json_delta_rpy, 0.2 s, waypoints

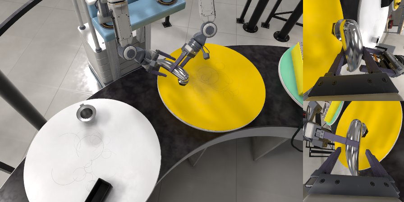R 689 -93 266, 28 74 -62, 21 -67 -71, 80. L 712 -71 249, 1 -71 -71, 9 -71 70, 52. Camera 1213 -550 1085, -43 29 -86, 55 83 1

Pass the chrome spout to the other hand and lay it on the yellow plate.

{"right": {"position": {"x": -23.1, "y": -106.3, "z": -0.8}, "rotation": {"roll": -7.3, "pitch": -7.3, "yaw": -5.8}}, "left": {"position": {"x": 67.1, "y": 52.9, "z": -18.5}, "rotation": {"roll": -0.4, "pitch": 0.2, "yaw": 15.1}, "grip": 0.52}}
